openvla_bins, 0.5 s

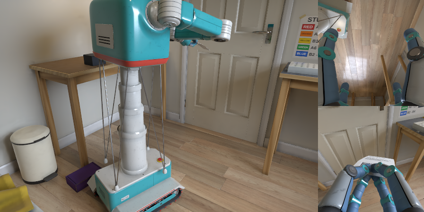R 227 -403 1365, 73 2 68, 26 92 -30, 0, tips 0 -7 123, 7 0 123, 0 6 124, -5 0 122. L -4 -445 1548, 19 93 30, -21 -26 94, 126, tips 0 73 123, 73 0 123, 0 -73 123, -72 0 123. Base. Camera 1133, 0 -92 -38

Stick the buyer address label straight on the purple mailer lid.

127 128 128 128 128 128 0 128 128 128 128 128 128 128 128 128 128 128 128 126 128 128 128 128 128 255 128 128 128 128 128 128 128 128 128 128 128 128 14 103 182
